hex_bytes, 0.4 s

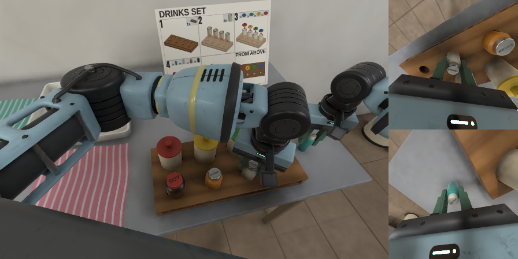R 341 446 309, 0 100 -1, -98 0 20, 26. L 143 418 204, 1 100 1, -89 0 45, 33. Base. Head 12 52. Camera 491, 0 79 62, 100 0 0

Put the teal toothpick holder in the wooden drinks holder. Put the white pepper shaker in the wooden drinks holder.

800800800800800800CD080080087E800800800BC7800800800800800
